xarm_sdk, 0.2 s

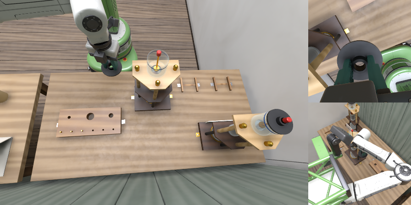R 658 262 1051, 0 0 -100, -13 -99 0, 29. Base. Camera 964 424 1541, -31 4 -95, -7 100 7
arm.set_servo_cartesian([657.7, 262.4, 1051.4, -179.7, 0.0, -7.5])
arm.set_gripper_position(259)
base.move(0.0, 0.0, 0.0)

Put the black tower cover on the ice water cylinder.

arm.set_servo_cartesian([657.6, 286.7, 1104.0, -179.8, 0.1, -7.5])
arm.set_gripper_position(0)
